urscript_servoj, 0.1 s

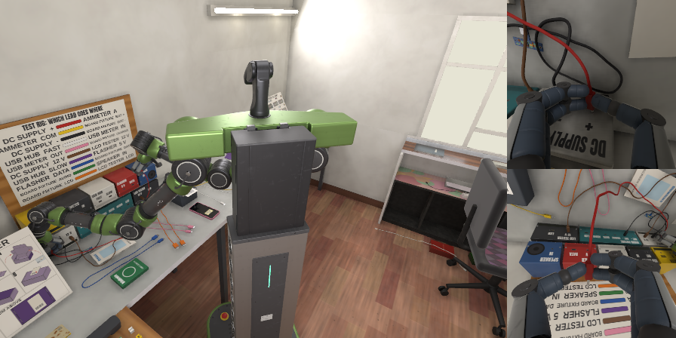R joints -69 64 53 -42 -96 -80, 430 466 1084, 22 43 -88, -84 54 5, 5, tips 0 -15 128, 12 7 131, -12 7 131. L joints 76 37 66 -16 -77 -128, 238 848 836, 26 -5 -96, -55 82 -19, 3, tips 0 9 126, 12 -11 128, -12 -12 132. Torso joints 552. Base. Camera -768 210 1757, 84 -21 -50, -23 -97 2
servoj([-1.2024, 1.1123, 0.9223, -0.7378, -1.6719, -1.3929]) # right
rq_move(245) # right
set_thumb([0.000, -0.015, 0.128]) # right
set_index([0.012, 0.007, 0.131]) # right
set_middle([-0.012, 0.007, 0.131]) # right
servoj([1.3344, 0.6480, 1.1602, -0.2722, -1.3455, -2.2336]) # left
rq_move(249) # left
set_thumb([0.000, 0.009, 0.126]) # left
set_index([0.012, -0.011, 0.128]) # left
set_middle([-0.012, -0.012, 0.132]) # left
set_torso([0.552])
set_base([0.000, 0.000, 0.0000])

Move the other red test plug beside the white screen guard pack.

servoj([-1.2021, 1.1174, 0.9096, -0.7372, -1.6673, -1.3888]) # right
rq_move(255) # right
set_thumb([0.000, -0.010, 0.126]) # right
set_index([0.012, 0.002, 0.128]) # right
set_middle([-0.012, 0.002, 0.128]) # right
servoj([1.3336, 0.6557, 1.1431, -0.2729, -1.3402, -2.2292]) # left
rq_move(255) # left
set_thumb([0.000, -0.002, 0.118]) # left
set_index([0.012, 0.002, 0.123]) # left
set_middle([-0.012, 0.003, 0.123]) # left
set_base([0.000, 0.000, -0.0014])
